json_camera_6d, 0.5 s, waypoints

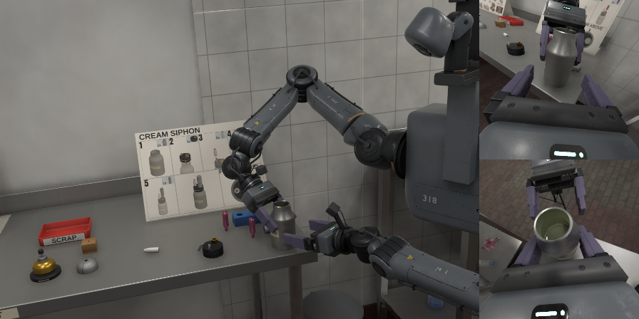R 118 173 1332, 61 71 -35, -70 27 -66, 70. L 166 195 1287, -66 -3 75, 73 -26 63, 94. Base. Camera 1504, -8 -95 -31
{"right": {"position": [0.118, 0.173, 1.332], "rotation": [0.381, -0.645, -0.663, -0.697, 0.272, -0.664], "gripper": 0.070}, "left": {"position": [0.166, 0.195, 1.287], "rotation": [-0.179, -0.964, -0.196, 0.727, -0.264, 0.634], "gripper": 0.094}, "base": [0.000, 0.000, 0.000]}

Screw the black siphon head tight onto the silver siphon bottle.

{"right": {"position": [0.109, 0.162, 1.337], "rotation": [0.379, -0.644, -0.665, -0.698, 0.272, -0.662], "gripper": 0.094}, "left": {"position": [0.166, 0.195, 1.287], "rotation": [-0.180, -0.964, -0.196, 0.727, -0.264, 0.634], "gripper": 0.094}, "base": [0.000, 0.000, 0.000]}
